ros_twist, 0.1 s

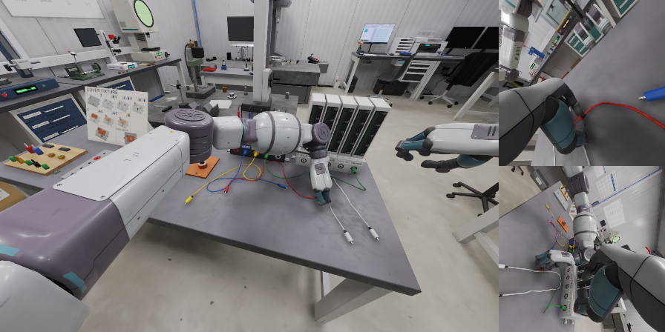R 654 -304 264, 53 2 -85, 26 95 18, 9, tips 24 37 133, 26 79 135, 8 54 93. L 698 -139 1, 3 -29 -96, 98 22 -3, 2, tips 24 -42 133, 27 -74 135, 9 -54 93. Base. Camera 215 22 535, 73 20 -65, 26 -96 0

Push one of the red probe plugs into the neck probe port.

right_twist: {linear: {x: 0.000, y: 0.000, z: 0.000}, angular: {x: 0.00, y: 0.00, z: 0.00}}
right_gripper: {position: 0.009}
right_thumb: {thumb_x: 0.000, thumb_y: 0.000, thumb_z: 0.000}
right_index: {index_x: 0.000, index_y: 0.000, index_z: 0.000}
right_middle: {middle_x: 0.000, middle_y: 0.000, middle_z: 0.000}
left_twist: {linear: {x: 0.000, y: 0.000, z: 0.000}, angular: {x: 0.00, y: 0.00, z: 0.00}}
left_gripper: {position: 0.000}
left_thumb: {thumb_x: 0.005, thumb_y: -0.010, thumb_z: -0.010}
left_index: {index_x: 0.007, index_y: 0.012, index_z: -0.010}
left_middle: {middle_x: 0.000, middle_y: 0.000, middle_z: 0.000}
cmd_vel: {linear: {x: 0.000, y: 0.000}, angular: {z: 0.00}}
